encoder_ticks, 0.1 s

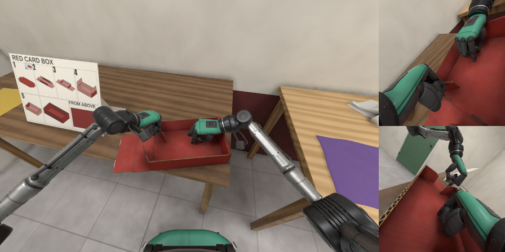R joints 31 23 -30 85 88 -68 -70, 478 -18 813, 3 43 -90, 6 90 43, 0, tips 21 44 81, 17 48 124, 6 44 74, -10 40 67, -23 38 59. L joints 25 44 -31 118 41 -60 12, 490 126 860, 11 -9 -99, -84 52 -14, 0, tips 21 -44 80, 17 -48 124, 6 -43 74, -10 -40 66, -22 -39 60. Torso joints 256. Base. Head 0 42. Camera 129 0 1306, 66 0 -75, 0 -100 0
2398,2313,1706,3016,3052,1278,1249,0,21,44,81,17,48,124,6,44,74,-10,40,67,-23,38,59,2334,2546,1691,3385,2513,1361,2184,0,21,-44,80,17,-48,124,6,-43,74,-10,-40,66,-22,-39,60,256,0,0,2048,2047,2526

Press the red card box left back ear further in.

2398,2308,1701,3005,3047,1281,1243,0,21,44,81,17,48,125,6,44,74,-10,40,66,-23,38,59,2350,2525,1679,3369,2502,1355,2184,0,21,-45,81,17,-48,125,6,-43,75,-10,-40,66,-22,-39,60,255,0,0,2048,2046,2526
